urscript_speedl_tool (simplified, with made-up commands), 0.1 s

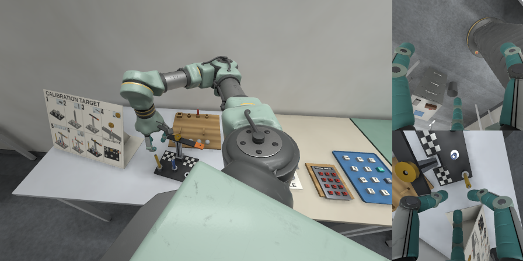R -155 458 348, 0 100 0, -90 0 -44, 38, tips 0 -27 146, 24 14 146, -23 14 147. L -428 216 -140, 0 100 0, 52 0 86, 142, tips 0 82 147, 71 -41 147, -71 -41 147. Base. Head -59 48. Camera 646, 0 75 67, 100 0 0

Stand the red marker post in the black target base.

right: speedl(in_tool([-0.173, -0.151, -0.020, 0.00, 0.00, 0.00]), a=5)
right: rq_move(185)
right: set_thumb([0.000, 0.000, 0.000])
right: set_index([0.000, 0.000, 0.000])
right: set_middle([0.000, 0.000, 0.000])
left: speedl(in_tool([0.000, 0.000, 0.000, 0.00, 0.00, 0.00]), a=5)
left: rq_move(0)
left: set_thumb([0.000, 0.000, 0.000])
left: set_index([0.000, 0.000, 0.000])
left: set_middle([0.000, 0.000, 0.000])
set_base([0.000, 0.000, 0.00])
set_head([0.00, 0.00])
